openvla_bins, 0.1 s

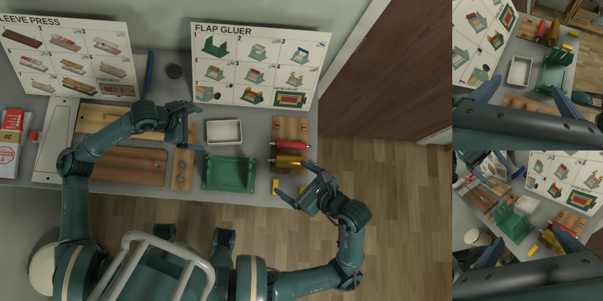R 184 78 925, -56 -37 75, 70 -69 18, 100. L -82 -65 980, 57 11 81, 4 99 -16, 104. Base. Camera 1122, 1 -23 -97

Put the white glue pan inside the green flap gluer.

128 128 128 128 128 128 232 139 126 143 124 117 129 241 128 128 128
